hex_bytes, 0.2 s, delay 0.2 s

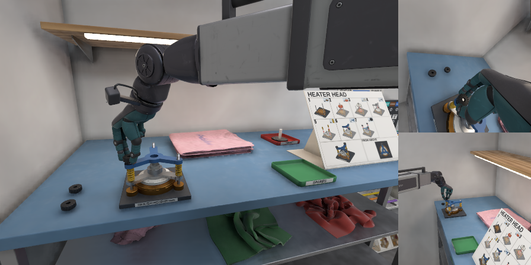R -163 175 411, 0 100 -2, -76 1 64, 20, tips 15 30 122, 24 63 123, 6 66 123, -8 29 64, -17 31 57. Base. Camera 291, 1 26 96, 100 -2 0

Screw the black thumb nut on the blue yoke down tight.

7FC81080281180CD95F328008008007FB7EB801800800800800800800800800800800800800
